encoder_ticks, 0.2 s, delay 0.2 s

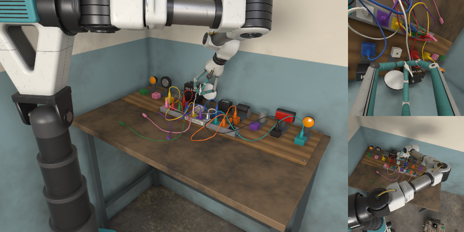R joints 78 80 -100 101 101 -42 -34, 558 -435 120, 36 38 -85, 59 62 52, 7, tips 0 -10 197, 8 4 198, -9 5 198. Torso joints 457. Base. Camera -655 -488 608, 88 13 -46, 14 -99 -1
2935,2959,916,3202,3197,1576,1657,7,0,-10,197,8,4,198,-9,5,198,457,0,0,2048

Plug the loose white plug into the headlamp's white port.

2905,2939,904,3181,3192,1597,1646,27,0,12,188,-21,-12,182,20,-12,183,457,0,0,2048
